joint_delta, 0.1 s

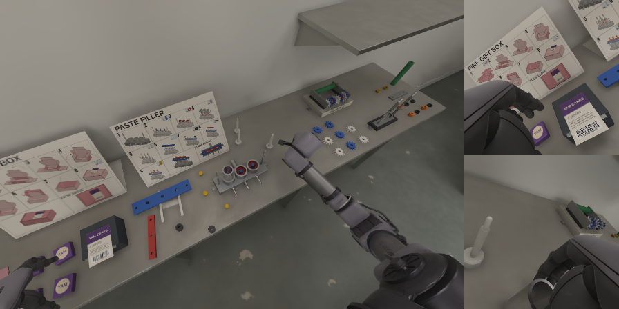R joints -2 35 105 2 -83 64, 440 -525 84, 0 0 -100, 55 -84 0, 36, tips 14 20 124, 23 71 125, 5 71 126, -11 40 60, -27 38 55. L joints 2 39 134 31 -92 26, 443 359 216, 0 0 -100, -100 0 0, 96, tips 15 12 123, 26 -105 124, 5 -106 125, -16 -106 122, -40 -102 103. Torso joints 527. Base. Head -34 58. Camera 217 -38 776, 44 -30 -85, -56 -83 0

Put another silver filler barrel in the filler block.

R502512517513481503485t504534489i499482495m500481493r500501497l500500499 L500501500500501500500
